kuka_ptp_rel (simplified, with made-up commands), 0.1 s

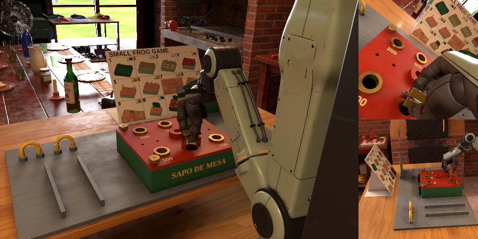R joints -3 -6 137 0 -94 -5, 477 36 132, 1 -6 -100, 99 12 0, 11, tips 19 40 148, 31 69 150, 7 72 149, -14 51 67. Torso joints 791. Base. Camera -288 308 522, 88 -27 -39, -28 -96 3

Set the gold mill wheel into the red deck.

PTP_REL {A1 -0.01, A2 -0.23, A3 0.15, A4 -0.01, A5 0.09, A6 0.00}
GRIP(0.0)
